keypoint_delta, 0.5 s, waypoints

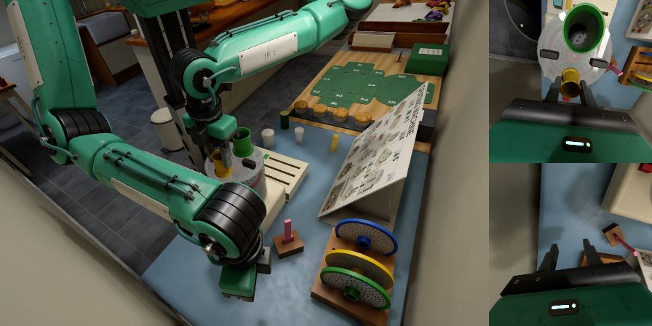R -50 457 159, 0 100 0, 17 0 98, 50. L -106 362 396, 0 100 1, 83 0 -56, 36. Base. Camera 628, -9 69 72, 99 13 0

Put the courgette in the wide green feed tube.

R500500500500501499500501499 L500489500516500489485500510
